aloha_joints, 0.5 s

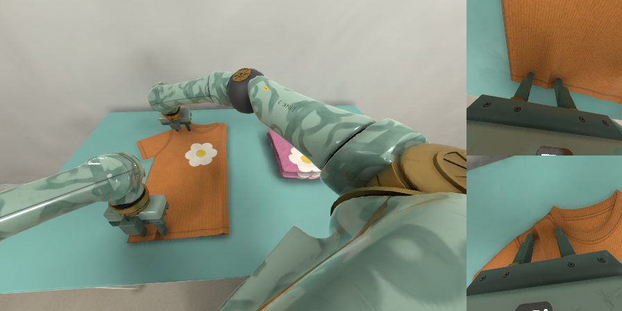R joints 106 15 -114 46 104 -76 97, 751 -242 17, 32 -26 -91, -62 -78 0, 42. L joints 104 13 -102 103 124 -103 83, 427 27 16, -13 11 -99, -62 -78 0, 42. Torso joints 182. Base. Head -41 49. Camera 198 -51 451, 50 -44 -75, -66 -75 0
[1.809, 0.234, -1.773, 1.802, 2.172, -1.790, 1.452, 0.38, 1.847, 0.261, -1.994, 0.802, 1.816, -1.334, 1.699, 0.38, 0.182, 0.000, 0.000, 0.000, -0.719, 0.849]

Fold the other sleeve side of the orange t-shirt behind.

[1.809, 0.211, -1.780, 1.801, 2.170, -1.785, 1.471, 0.26, 1.867, 0.282, -2.040, 0.845, 1.837, -1.319, 1.709, 0.26, 0.182, 0.000, 0.000, 0.000, -0.719, 0.849]
